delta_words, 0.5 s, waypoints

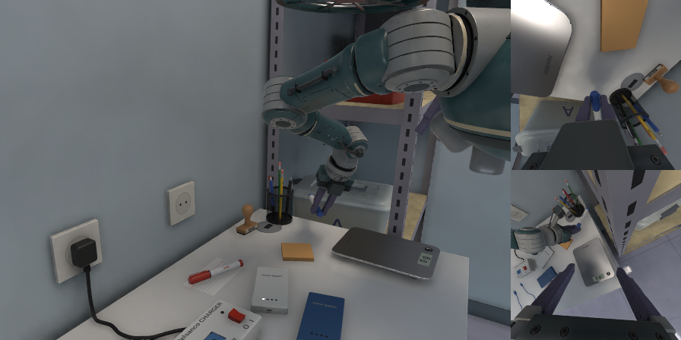R 410 141 821, -40 90 14, 84 30 46, 80. L 173 359 883, -19 88 44, -98 -19 -4, 18. Camera 434, 0 28 96, 100 -2 0

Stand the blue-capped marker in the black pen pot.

R right 0 L left 15 up 61 away 16 tipnear 5 cw 27 tipleft 26 close 18
